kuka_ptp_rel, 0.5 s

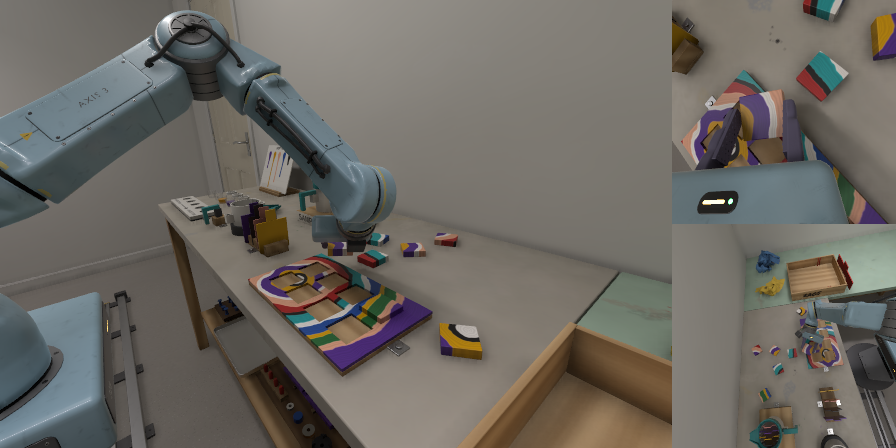R joints -12 55 -47 105 65 95 14, 613 -49 69, 38 62 -69, 82 -57 -6, 49. Torso joints 484. Camera 252 -495 302, 56 77 -32, 79 -60 -6

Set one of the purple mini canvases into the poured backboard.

PTP_REL {A1 2.23, A2 -1.51, A3 6.72, A4 -3.83, A5 -16.67, A6 3.37, A7 -8.55}
GRIP(43.1)
